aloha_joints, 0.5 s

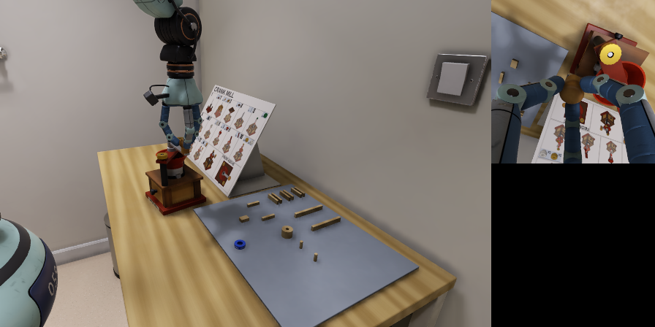R joints -24 18 115 -2 43 -65, 396 174 201, 0 1 -100, 0 100 1, 21, tips 0 -19 147, 15 8 146, -17 9 146. Torso joints 317. Base. Camera 210 -494 428, 43 81 -39, 89 -46 3
[-0.412, 0.313, 2.000, -0.034, 0.757, -1.131, 0.15, 0.000, -0.019, 0.147, 0.015, 0.008, 0.146, -0.017, 0.009, 0.146, 0.317, 0.000, 0.000, 0.000]

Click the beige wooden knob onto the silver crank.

[-0.414, 0.311, 1.998, -0.033, 0.760, -1.125, 0.20, 0.000, -0.024, 0.147, 0.019, 0.010, 0.147, -0.021, 0.011, 0.146, 0.317, 0.000, 0.000, 0.000]
